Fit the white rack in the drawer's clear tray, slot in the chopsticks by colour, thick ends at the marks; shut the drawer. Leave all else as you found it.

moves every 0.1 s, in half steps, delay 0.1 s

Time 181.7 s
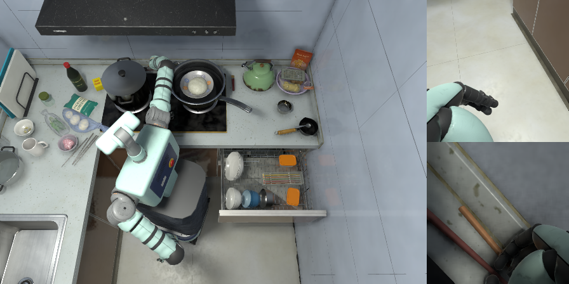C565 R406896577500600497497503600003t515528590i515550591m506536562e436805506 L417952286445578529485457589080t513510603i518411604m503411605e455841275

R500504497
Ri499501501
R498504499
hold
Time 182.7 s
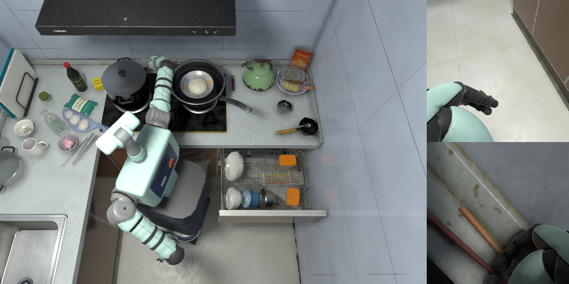C565 R405896577499600497498503600003t515528590i515551592m506536562e436805506 L417952286445578529485457589080t513510603i518411604m503411605e455841275

R481490498499502514500
R475492496498502516500
R471496498498502519500
R473498499498504519500i500500499
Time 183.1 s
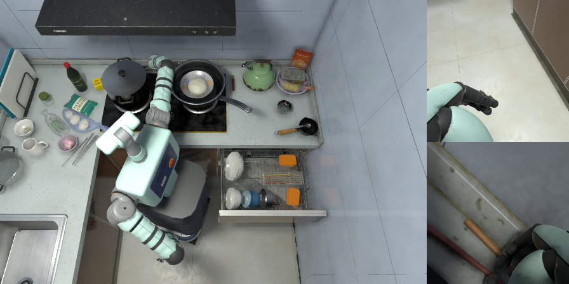C565 R401895577489599496499504600004t515528590i515552592m506536562e436805506 L417952286445578529485457589080t513510603i518411604m503411605e455841275

R476500498498504516500i500499499
R481502498499502514500
R487504497
R494506498500500503500
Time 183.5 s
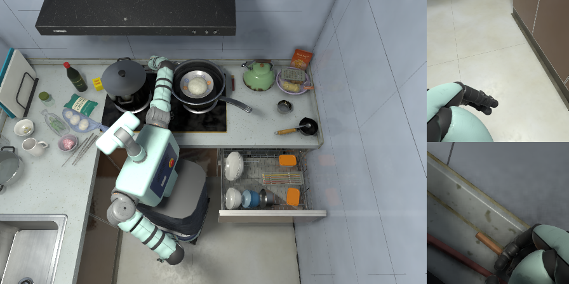C565 R396896577477597495501505600003t515528590i515551591m506536562e435807506 L417952286445578529485457589080t513510603i518411604m503411605e455841275

R497508498
R500506497
R500506497500500500500
hold
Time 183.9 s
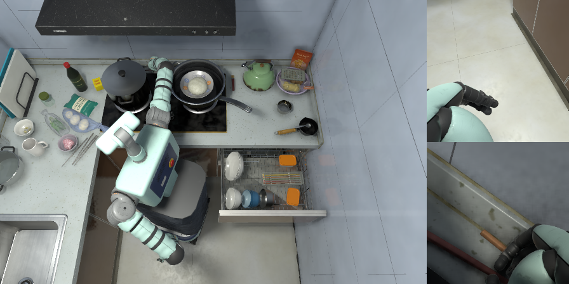C565 R395897577476597495501505600002t515529590i515551591m506536562e435808506 L417952286445578529485457589080t513510603i518411604m503411605e455841275

Rt499499501
hold
Ri500500501
Rt499500501
R500504497503500500500t499504500i500496501
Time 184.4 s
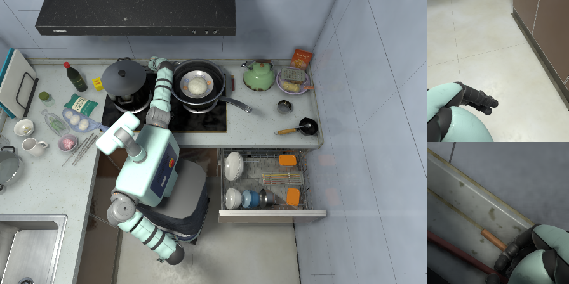C565 R395898577476597495501505600002t515529590i515550591m506536562e435809506 L417952286445578529485457589080t513510603i518411604m503411605e455841275

R500502497504500501500
R498502499506500499500t500504500i501496500
R498502499507500501500t500499500i500499500
R500500497t500501499i500498499m500500499
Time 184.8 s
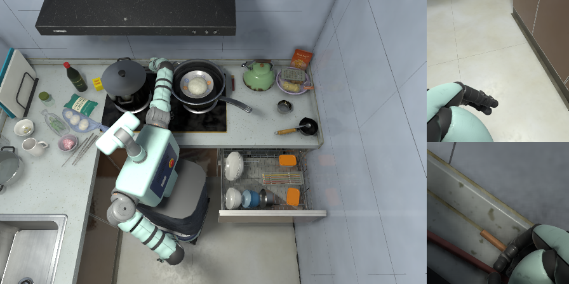C565 R395898577476597498501502600000t515532590i515548592m506536562e435808506 L417952286445578529485457589080t513510603i518411604m503411605e455841275

Rm500500497
R498498499501500498500t500502499
Rm500500497
R500500497m500500497
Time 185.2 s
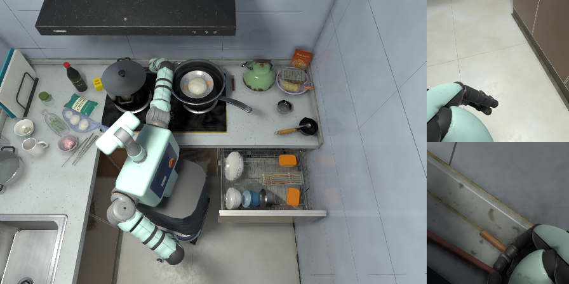C565 R395898577475597501501500600000t515532590i515547591m506537560e435808506 L417952286445578529485457589080t513510603i518411604m503411605e455841275

Rt500501500
hold
hold
R498496499
R501496498t500502500
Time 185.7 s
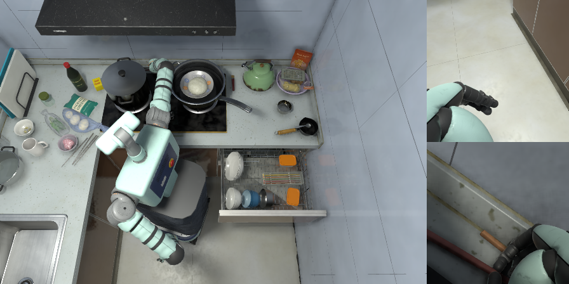C565 R395898577476597501501500600000t515532590i515547591m506537557e435808506 L417952286445578529485457589080t513510603i518411604m503411605e455841275

R507496498499502494500m500500499
R515494497499502489500
R522494497498502483500t500501499
R527494498498504480500m500500501
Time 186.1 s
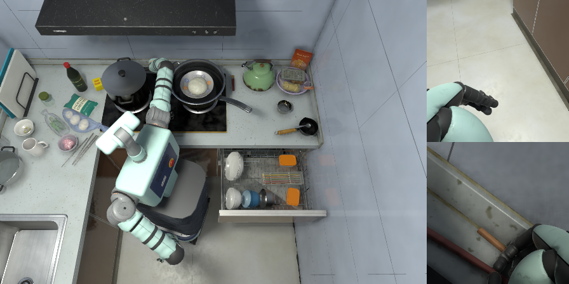C565 R397897577480598500502500600000t515532590i515547591m506537556e435807506 L417952286445578529485457589080t513510603i518411604m503411605e455841275

R530496498496506479500
R530496498496506479500
R530496498497504478500
R530496498497504478500
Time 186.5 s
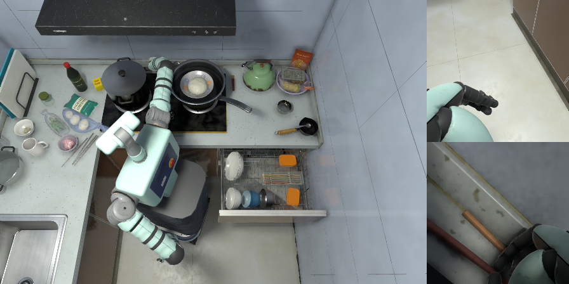C565 R404897577495600498506502600000t514532590i515547591m506537557e435806506 L417952286445578529485457589080t513510603i518411604m503411605e455841275

R528496500499504479500
R527496498499504479500
R521496499498502483500
R514496498499502489500
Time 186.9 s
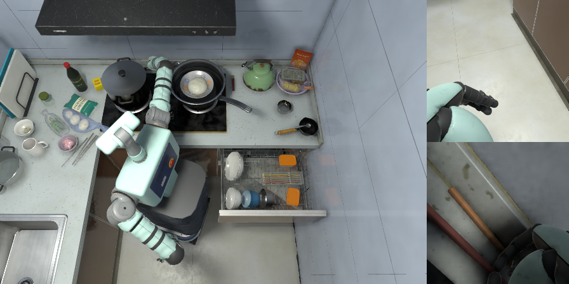C565 R411897577512599497509502600000t514532590i515547591m506537557e434806506 L417952286445578529485457589080t513510603i518411604m503411605e455841275

R507498498
hold
R500496497501500498500
hold
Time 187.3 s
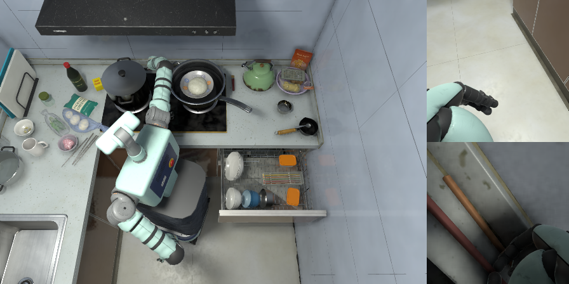C565 R413897577516599496510502599000t514532590i515547591m506537557e434807506 L417952286445578529485457589080t513510603i518411604m503411605e455841275

hold
hold
Rt500501500i500499500
Rt500499500i500501500
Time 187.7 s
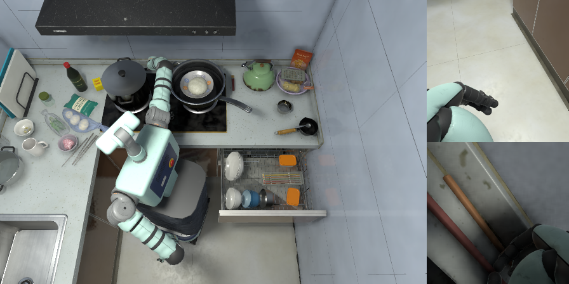C565 R413897577517598496510502599000t514532590i515547591m506537557e434807506 L417952286445578529485457589080t513510603i518411604m503411605e455841275

Rt500498500i500502500
Rt500498500i500502500
hold
Rt500499500i499502500m500500502
R500494497t500499500
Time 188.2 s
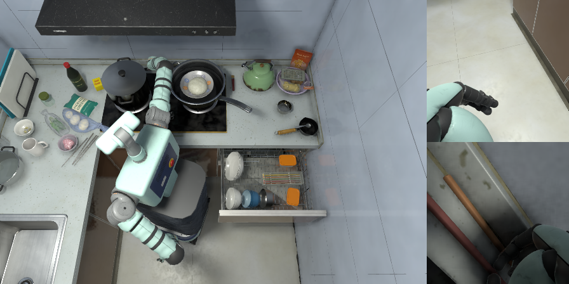C565 R413897577517598496510502599000t514530590i515549592m506537557e434807506 L417952286445578529485457589080t513510603i518411604m503411605e455841275

R500492497i500501500m500500502
R498490499m500500502
R498490499
R496488499499498504500t500499501m500500502
